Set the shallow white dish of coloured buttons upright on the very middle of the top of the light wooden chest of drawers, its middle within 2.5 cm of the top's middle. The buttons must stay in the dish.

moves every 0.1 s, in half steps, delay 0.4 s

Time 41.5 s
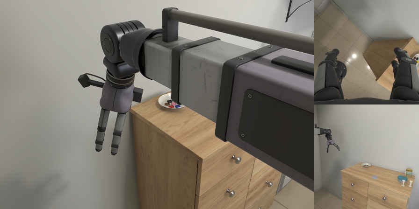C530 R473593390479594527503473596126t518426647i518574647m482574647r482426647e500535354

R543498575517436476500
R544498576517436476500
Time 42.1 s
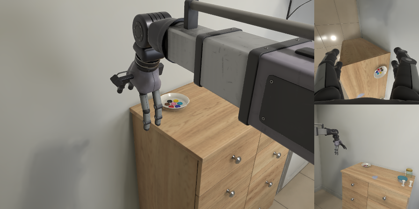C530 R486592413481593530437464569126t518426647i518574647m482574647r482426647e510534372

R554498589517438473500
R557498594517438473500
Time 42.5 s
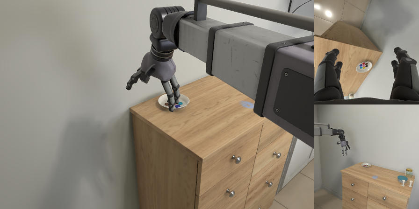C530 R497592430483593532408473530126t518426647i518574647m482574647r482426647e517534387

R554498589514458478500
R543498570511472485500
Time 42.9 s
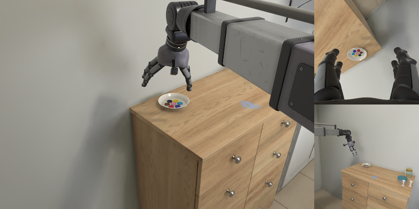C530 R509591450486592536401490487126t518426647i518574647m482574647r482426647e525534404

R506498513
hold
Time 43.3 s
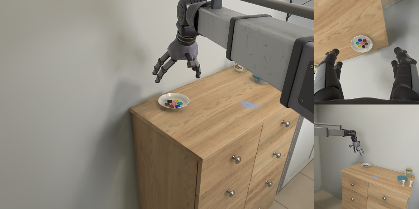C530 R516591462487591539404499472126t518426647i518574647m482574647r482426647e530535413

hold
hold
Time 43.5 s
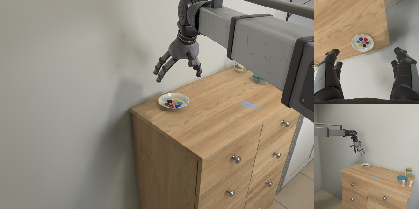C530 R516591462487591539404499472126t518426647i518574647m482574647r482426647e530535414

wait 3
R500508500e500508500
R500520500e500520500
R500536500e498534501
R500550500e498544504
R500560500e497548507
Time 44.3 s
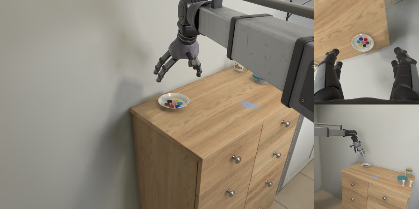C530 R516591462487591539404499472126t518426647i518574647m482574647r482426647e530535414

R500560500e497546507
R500558500e498546504
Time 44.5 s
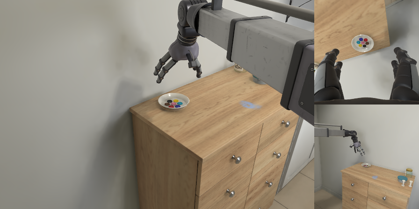C530 R516593462487591539404499472126t518426647i518574647m482574647r482426647e530538414

R500558500e498548501
R500558500e498546501
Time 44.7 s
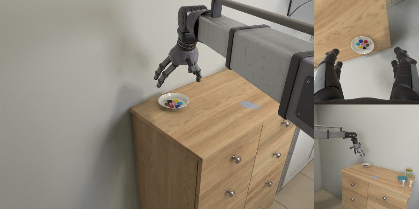C530 R516598462488591539404499472126t518426647i518574647m482574647r482426647e530543414

R500558500e498548501
R500556500e500546500
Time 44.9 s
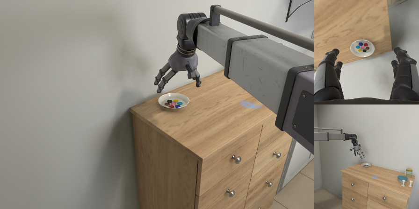C530 R516604462488592538404499472126t518426647i518574647m482574647r482426647e530548415

R500556500e498546501
R500554500e499548498
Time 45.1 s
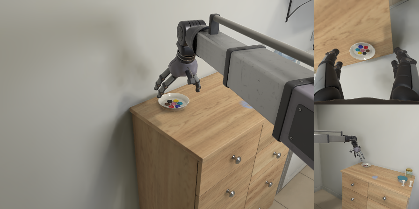C530 R516609462488592538404499472126t518426647i518574647m482574647r482426647e530554415

R500542500e503546493
R500526500e501528494
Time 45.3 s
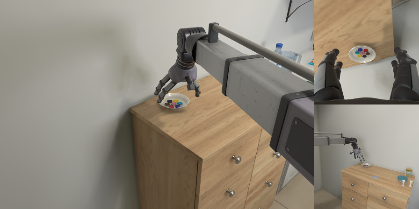C530 R516615462488592538404499472126t518426647i518574647m482574647r482426647e530558415

hold
hold
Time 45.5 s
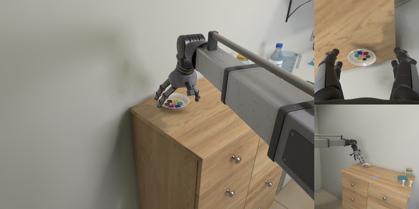C530 R516619462488592538404499472126t518426647i518574647m482574647r482426647e530564415

hold
hold
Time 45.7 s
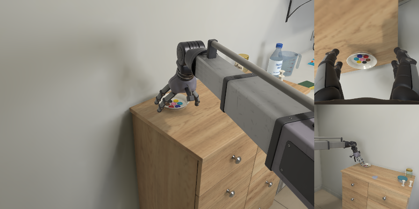C530 R516623462487591539404499472126t518426647i518574647m482574647r482426647e530567414

hold
Rt500495498i500505498m500505498r500495498
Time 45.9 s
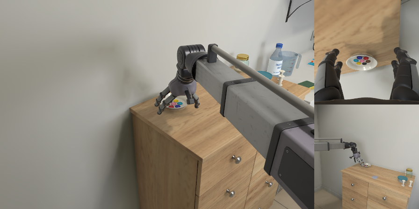C530 R516623462487591539404499472126t518426647i518574647m482574647r482426647e530567414

Rt500486492i500515493m500515493r500485493
Rt500478485i500523486m500523486r500477486
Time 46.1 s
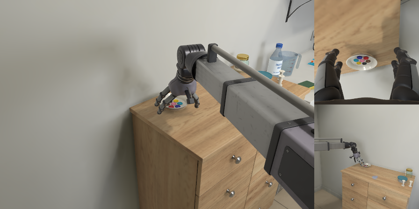C530 R516623462487591539404499472126t518426647i518574647m482574647r482426647e530567414

Rt500478483i500523484m500523484r500477484
Ri500516488m500516488r500484488
hold
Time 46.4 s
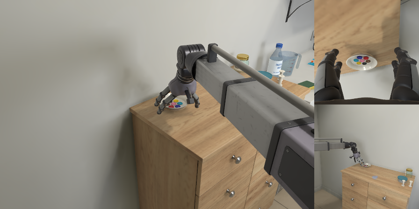C530 R516623462487591539404499472126t518421644i518579645m482579645r482421645e530567414

hold
hold
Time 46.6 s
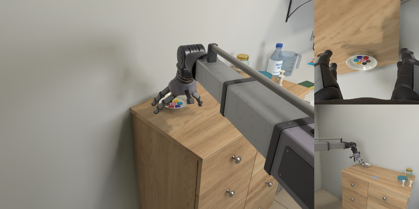C530 R516623462487591539404499472126t518405633i518594636m482594636r482406636e530567414

R500500514t500503502i500497502m500497502r500503502
R500502532499502498500t500508507i500491505m500491505r500509505
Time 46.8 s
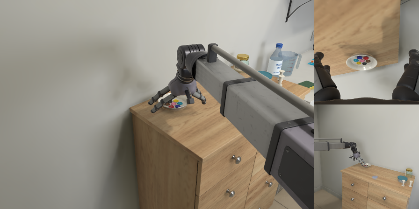C530 R516623462487591539404499472126t518399627i518602629m482602629r482398629e530567414

R499504557496502498500t500512509i500488507m500487507r500512507
R497508576492502499500t500511509i500489507m500489507r500511507
R496508584489502498500t500513509i500489507m500489507r500511507
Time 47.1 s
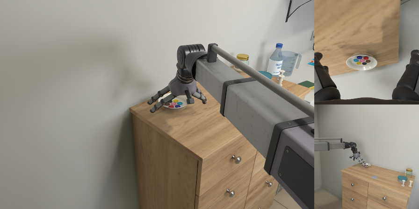C530 R516623462487591539404499472126t518399627i518602629m482602629r482398629e530567415

R495508580488502496500t500510507i500494504m500490507r500506504
R494506561490502497500t500504503i500494504m500495504r500506504
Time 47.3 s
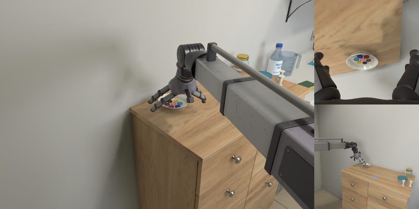C530 R516623466488591539404499473126t518404632i518596633m482596633r482404633e529567420

R496504540493500497500t500502501i500495503m500496503r500505503
R498504518m500496502
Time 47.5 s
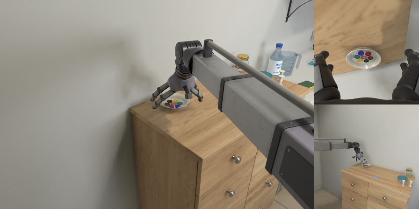C530 R516624474489593536404499473126t518411637i518590637m482589637r482410637e528567431

R499502508t500508504i500486506m500485506r500514506
Rt500499499i500499500m500497501r500501500
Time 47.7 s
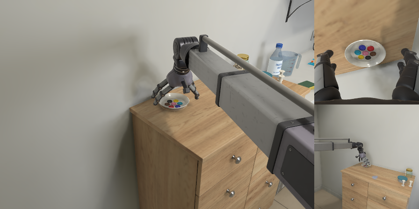C530 R515625483491595531403499474126t518418642i518585640m482583642r482415640e527567440

Rt500505502i500491504m500490504r500509504
Rt500499500i500503499m500505498r500497499
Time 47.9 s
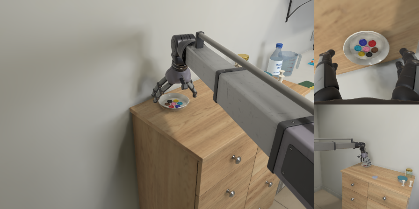C530 R515625486491595530403499474126t518419642i518582642m482582642r482418642e526567443

Rt500498500i500504499m500506498r500496499
Rt500497499m500508497
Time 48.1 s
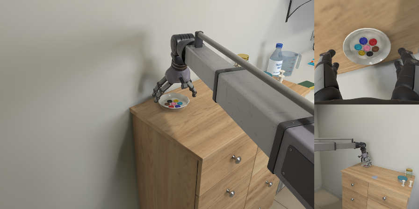C530 R515626486491595530404499474126t518422644i518576644m482575645r482424644e526567444

hold
R500500500
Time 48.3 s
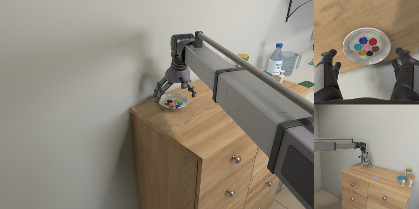C530 R515626486491595530404499474126t518422644i518575645m482573646r482425645e526567443

R500510500e500510500
R500526500e500524500
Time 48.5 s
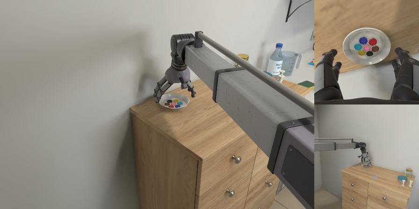C530 R514626486491595530404499474126t518421644i518578644m482578644r482422644e526567443

R500538500e500538500
R500538500e500538500
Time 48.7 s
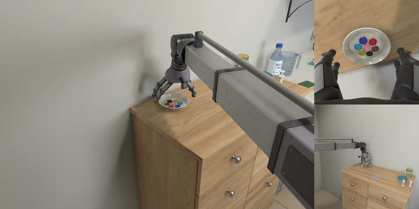C530 R514626486491595530404499474126t518420643i518580643m482580643r482420643e526567443

R500526500e500526500
hold
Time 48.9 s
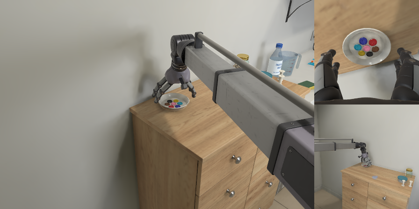C530 R514628486491595530404499474126t518420643i518580643m482580643r482420643e526569444

hold
hold
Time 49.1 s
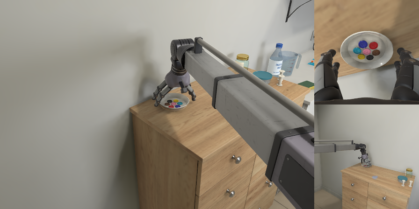C530 R514632486491595530404499474126t518420643i518580643m482580643r482420643e526574443

Rt500506503i500494503m500493503r500506503
Rt500512503i500489503m500488503r500511503
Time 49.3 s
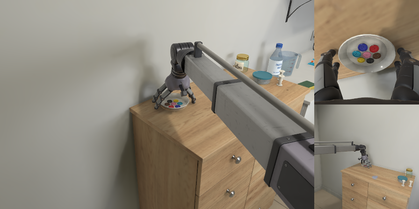C530 R514634486491595530404499474126t518420643i518580643m482580643r482420643e526575443

Rt500512503i500487503m500487503r500513503
Ri500490501m500490501r500510501
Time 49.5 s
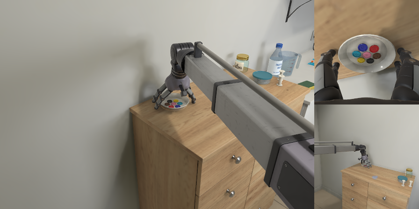C530 R514633486491595530404499474126t518420643i518580643m482580643r482420643e526575443

Rt500503500i500494500m500494500
Ri500501500m500500501r500500501
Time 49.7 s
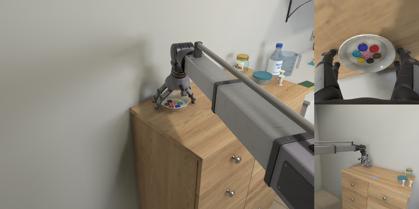C530 R514633486491595530404499474126t518425645i518575645m482575645r482425645e526575443

Rt500506501m500501501r500500501
Rt500504501
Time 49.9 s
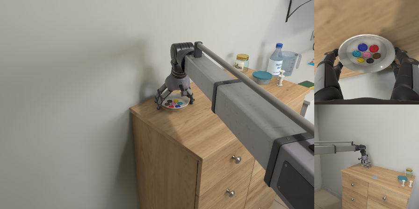C530 R515633486491595530404499474121t518430646i518568646m482568646r482431646e526575443

Rt500505500
Rt500502501i500494501m500495501r500505501
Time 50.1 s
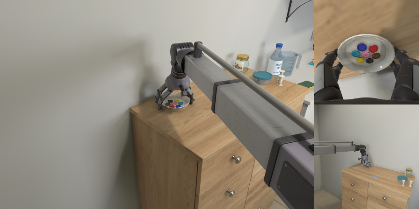C530 R515633486491595530404499474120t518431646i518567646m482567646r482430646e526575444

Rt500506502i500487503m500488503r500511503
Rt500509503i500482504m500482504r500517504
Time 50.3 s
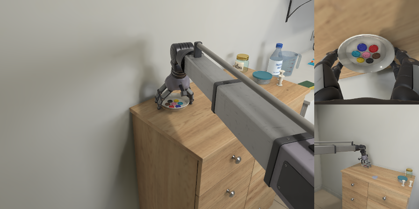C530 R514633486491595530404499474118t518434646i518568646m482568647r482431647e526575443

Ri500485503m500484503
Ri500487503
Rm500486503
hold
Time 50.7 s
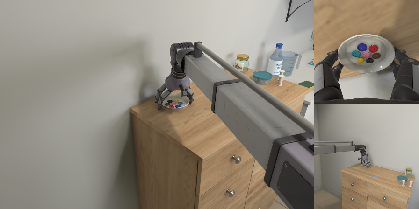C530 R514633486491595530404500474115t518434647i518565647m482566647r482432647e526575443

hold
R501498502
R501486502e503484500
R500470500e503470500
R500462500e500462500
R500466500e500468500
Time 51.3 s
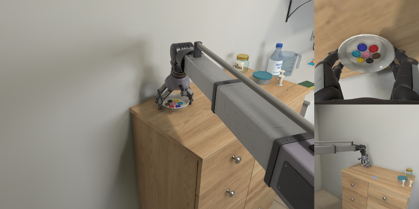C530 R515633486492595530404500474115t518434647i518565647m482567647r482432647e526575444

hold
hold
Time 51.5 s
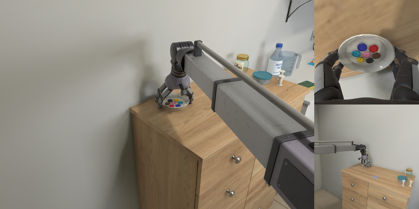C530 R515631486491595530404499474115t518435647i518565647m482567647r482432647e526572444

hold
hold
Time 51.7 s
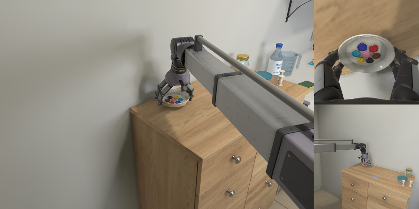C530 R514627486491595530404499474115t518435647i518565647m482567647r482432647e526568444

hold
R514498502500502500500
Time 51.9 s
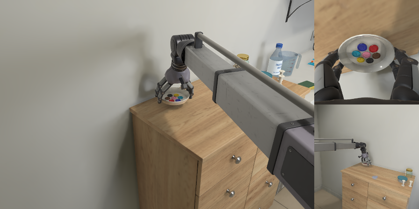C530 R514626486491595530404499474115t518435647i518565647m482567647r482432647e526568444

R532500507500504500500
R561500513500508500500
R579500518500510500500
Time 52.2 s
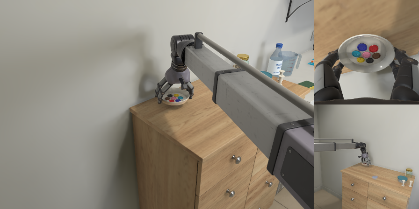C530 R515627486491595530404499474115t518435647i518565647m482567647r482432647e526568444

R594498522500512500500
R601498524500512500500
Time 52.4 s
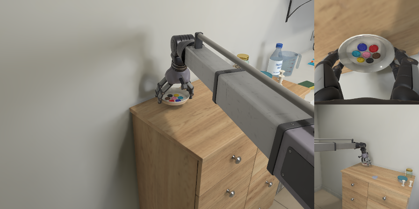C530 R516626487491595530403499475115t518435647i518565647m482567647r482432647e529568444

R603500525500512500500
R603500525500512500500
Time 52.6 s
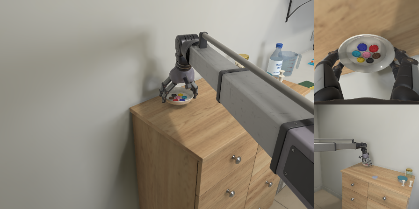C530 R523627488492595530403499478115t518435647i518565647m482567647r482432647e535568446

R603500525500514500500
R603498525499514498500
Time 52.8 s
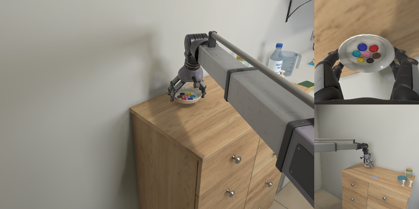C530 R533626491493595530402499482115t518435647i518565647m482567647r482432647e543568448

R597498522499512498500
R586498520502510499500
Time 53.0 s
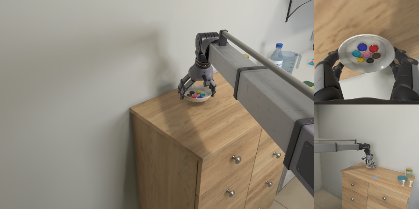C530 R543627493494595531401499486115t518435647i518565647m482567647r482432647e552568450

R561500513502508499500
R541500510
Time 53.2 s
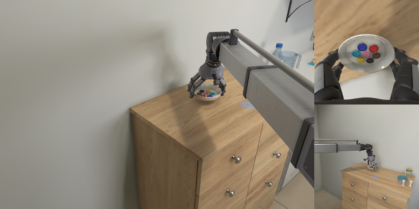C530 R554627496496595531400498491115t518435647i518565647m482567647r482432647e561568453

R518500504500502500500
hold
